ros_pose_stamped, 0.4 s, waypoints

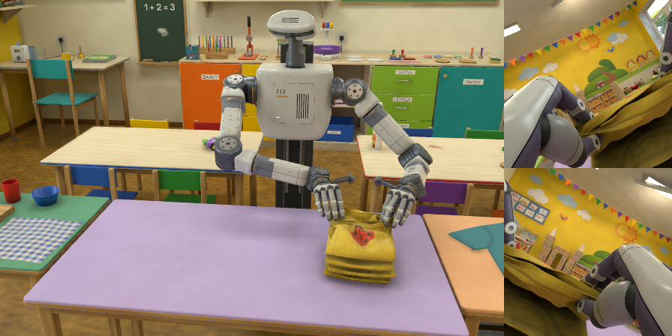R 652 164 104, 79 23 -57, 58 2 81, 3, tips 16 36 124, 24 54 127, 4 54 127, -13 49 123, -28 49 109. L 668 292 104, 72 -39 -58, -57 15 -81, 2, tips 17 -31 123, 21 -48 125, 8 -48 126, -13 -47 122, -28 -48 109. Camera 1933 89 752, -92 -13 -37, -13 99 -1
right_pose: {position: {x: 0.6519, y: 0.1642, z: 0.1040}, orientation: {x: 0.581, y: 0.670, z: 0.390, w: 0.249}}
right_gripper: {position: 0.0029}
right_thumb: {thumb_x: 0.0163, thumb_y: 0.0362, thumb_z: 0.1244}
right_index: {index_x: 0.0238, index_y: 0.0543, index_z: 0.1269}
right_middle: {middle_x: 0.0037, middle_y: 0.0539, middle_z: 0.1271}
right_ring: {ring_x: -0.0131, ring_y: 0.0489, ring_z: 0.1227}
right_little: {little_x: -0.0279, little_y: 0.0488, little_z: 0.1088}
left_pose: {position: {x: 0.6683, y: 0.2921, z: 0.1042}, orientation: {x: -0.508, y: 0.728, z: -0.411, w: 0.207}}
left_gripper: {position: 0.0020}
left_thumb: {thumb_x: 0.0166, thumb_y: -0.0308, thumb_z: 0.1234}
left_index: {index_x: 0.0207, index_y: -0.0478, index_z: 0.1247}
left_middle: {middle_x: 0.0080, middle_y: -0.0479, middle_z: 0.1261}
left_ring: {ring_x: -0.0128, ring_y: -0.0467, ring_z: 0.1216}
left_little: {little_x: -0.0279, little_y: -0.0485, little_z: 0.1095}

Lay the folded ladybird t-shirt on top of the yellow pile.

right_pose: {position: {x: 0.6497, y: 0.1640, z: 0.1031}, orientation: {x: 0.581, y: 0.670, z: 0.390, w: 0.249}}
right_gripper: {position: 0.0000}
right_thumb: {thumb_x: 0.0189, thumb_y: 0.0666, thumb_z: 0.1103}
right_index: {index_x: 0.0191, index_y: 0.0336, index_z: 0.1176}
right_middle: {middle_x: 0.0047, middle_y: 0.0415, middle_z: 0.1207}
right_ring: {ring_x: -0.0127, ring_y: 0.0479, ring_z: 0.1219}
left_pose: {position: {x: 0.6661, y: 0.2917, z: 0.1032}, orientation: {x: -0.508, y: 0.728, z: -0.411, w: 0.206}}
left_gripper: {position: 0.0000}
left_thumb: {thumb_x: 0.0183, thumb_y: -0.0571, thumb_z: 0.1129}
left_index: {index_x: 0.0193, index_y: -0.0318, index_z: 0.1171}
left_middle: {middle_x: 0.0052, middle_y: -0.0389, middle_z: 0.1208}
left_ring: {ring_x: -0.0128, ring_y: -0.0466, ring_z: 0.1216}
left_little: {little_x: -0.0278, little_y: -0.0492, little_z: 0.1095}
